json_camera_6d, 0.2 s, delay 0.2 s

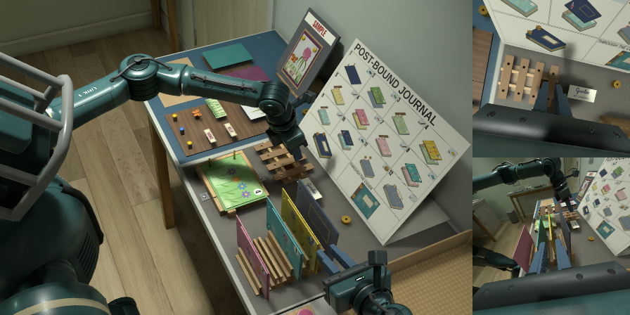R 175 184 1029, -38 -42 83, 91 -31 26, 18. L 145 -12 1335, 30 56 77, 40 66 -63, 13. Base. Camera 1021, 0 -70 -71
{"right": {"position": [0.175, 0.184, 1.029], "rotation": [-0.149, -0.854, -0.499, 0.912, -0.313, 0.264], "gripper": 0.018}, "left": {"position": [0.145, -0.012, 1.335], "rotation": [0.863, -0.504, 0.024, 0.403, 0.660, -0.634], "gripper": 0.013}, "base": [0.000, 0.000, 0.000]}

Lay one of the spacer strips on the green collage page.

{"right": {"position": [0.175, 0.184, 1.029], "rotation": [-0.149, -0.854, -0.499, 0.912, -0.313, 0.264], "gripper": 0.018}, "left": {"position": [0.144, 0.002, 1.345], "rotation": [0.863, -0.505, 0.023, 0.404, 0.660, -0.634], "gripper": 0.028}, "base": [0.000, 0.000, 0.000]}
